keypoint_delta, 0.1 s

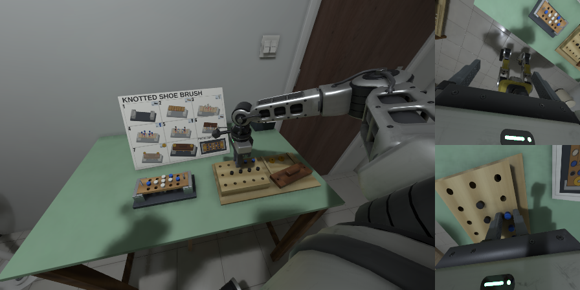R 79 417 409, 0 100 0, -19 0 98, 25. L -270 65 60, 0 100 0, 86 0 52, 110. Base. Head -31 39. Camera 472, 0 63 78, 100 0 0

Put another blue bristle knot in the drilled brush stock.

R500500500495500524505500476 L500500500 B500500500
